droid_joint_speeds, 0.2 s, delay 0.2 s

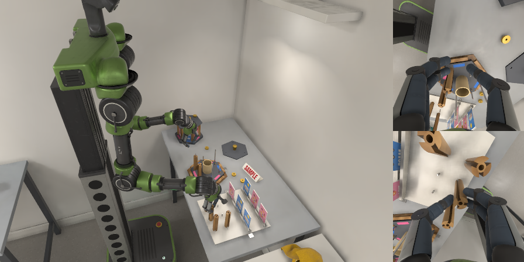R joints 21 -12 107 34 -74 120, 422 -293 959, 0 0 -100, -82 -58 1, 15, tips 0 -15 144, 12 17 146, -12 17 146. L joints -17 -15 119 -24 -71 -142, 415 161 1012, 0 0 -100, 94 34 0, 29, tips 0 24 145, 12 -23 147, -12 -23 147. Torso joints 822. Base. Camera 151 -1021 2020, 20 77 -60, 97 -24 1

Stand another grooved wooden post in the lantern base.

[-0.02, 0.02, 0.34, -0.01, -0.33, 0.20, 1.00, 0.000, 0.000, 0.000, 0.000, 0.000, 0.000, 0.000, 0.000, 0.000, 0.00, 0.00, 0.00, 0.00, 0.00, 0.00, 0.77, 0.000, 0.000, 0.000, 0.000, 0.000, 0.000, 0.000, 0.000, 0.000, 0.000, 0.000, 0.000, 0.00]
